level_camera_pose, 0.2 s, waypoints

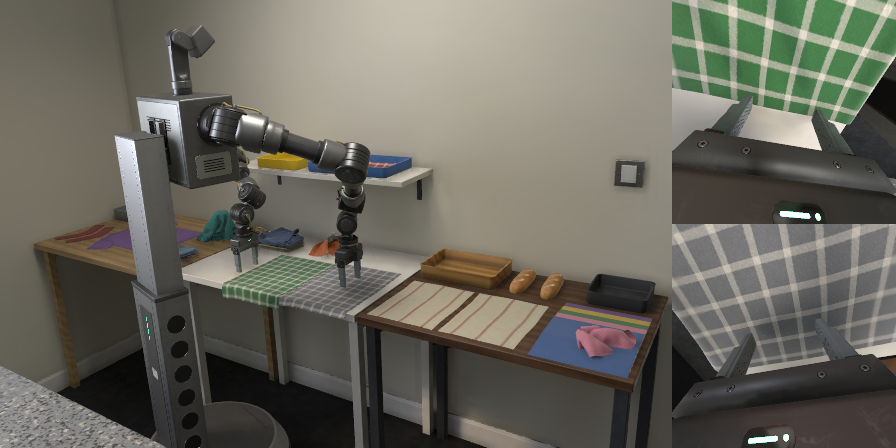R 7 798 1986, 1 100 0, 56 0 83, 84. L -390 810 2213, 0 100 0, -56 0 -83, 84. Base. Camera 1645, -2 29 96, 100 6 0
R502700747501600500556500583084 L403702803500600500444500417084 B500500500

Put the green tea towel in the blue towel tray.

R489698750501600500556500583077 L402702801500600500444500417077
